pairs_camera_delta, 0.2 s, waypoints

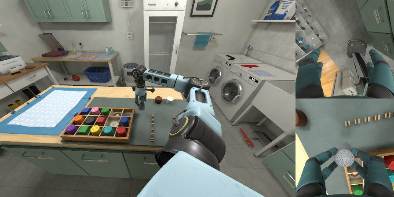R -44 27 690, 0 79 62, -21 61 -77, 31, tips 19 -24 130, 19 23 130, -19 23 130, -19 -24 130. L -433 283 34, 0 78 62, 54 -52 66, 112, tips 19 66 131, 19 -66 131, -19 -66 131, -19 66 131. Base. Head -57 38. Camera 583, 0 -78 -62

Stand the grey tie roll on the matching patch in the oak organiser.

R: position x=-95 y=+20 z=-10 rotation rx=+0.1 ry=+0.1 rz=+0.5 grip=-14 thumb thumb_x=-1 thumb_y=+11 thumb_z=-3 index index_x=+0 index_y=-18 index_z=-6 middle middle_x=+1 middle_y=-18 middle_z=-6 ring ring_x=+1 ring_y=+19 ring_z=-6 | L: position x=-1 y=+0 z=+0 rotation rx=+0.1 ry=+0.0 rz=+0.0 | base forward=+0 left=+0 turn_left=+0.0 | head pan=+0.1 tilt=+0.0
